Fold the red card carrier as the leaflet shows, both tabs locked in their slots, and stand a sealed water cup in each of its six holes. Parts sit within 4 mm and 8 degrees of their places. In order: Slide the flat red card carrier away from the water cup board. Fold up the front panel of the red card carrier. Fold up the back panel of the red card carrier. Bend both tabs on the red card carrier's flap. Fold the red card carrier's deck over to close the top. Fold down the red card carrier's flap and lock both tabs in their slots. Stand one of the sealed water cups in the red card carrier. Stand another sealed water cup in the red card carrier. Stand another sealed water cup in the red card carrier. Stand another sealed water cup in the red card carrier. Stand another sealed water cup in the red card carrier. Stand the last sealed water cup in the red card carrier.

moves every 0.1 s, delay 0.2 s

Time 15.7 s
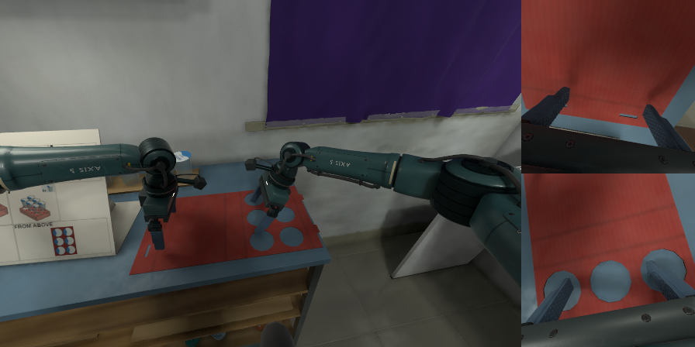C536 R495610349453588493485500599110e577549304 L439606336483598498513500401110e388537293

R500503500
hold
hold
hold
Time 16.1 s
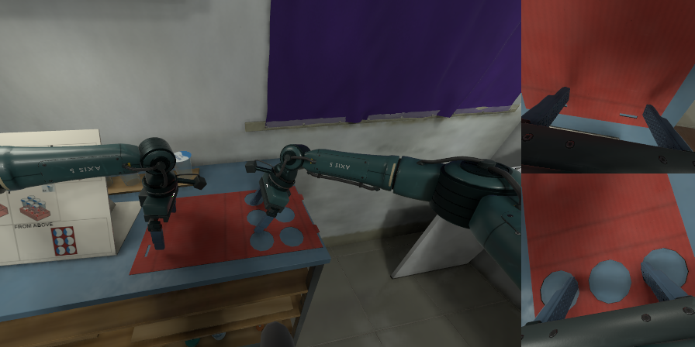C536 R495610349453588494485499599095e577549304 L439606336483598498513500401110e388537293

R500503500500500499492
R500501500
R502500499
R514499498
R528499497
R539499496500501500500
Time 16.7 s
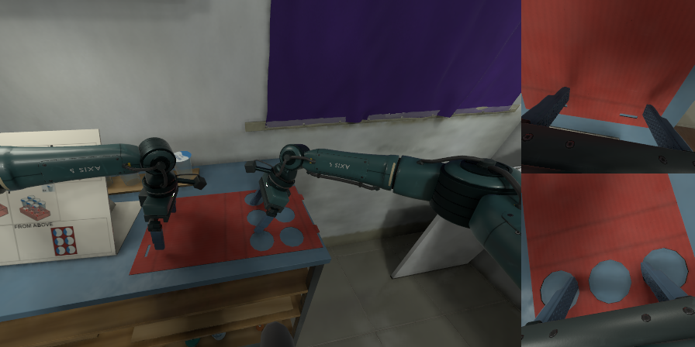C536 R496610349454589494485499599095e579548304 L439606336483598497513500401110e389537293

R543499495
R541499495499501500500
R534500496
R519501498
